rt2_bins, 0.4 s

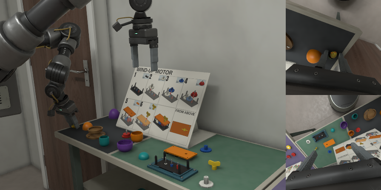R 516 -304 1128, 0 0 -100, 0 100 0, 110. L 397 172 816, 35 12 -93, -32 95 0, 34. Camera 1 -1177 1271, 49 84 -23, 86 -51 -6

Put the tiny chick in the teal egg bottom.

0 128 128 128 128 128 128 0 128 128 128 128 128 128 221
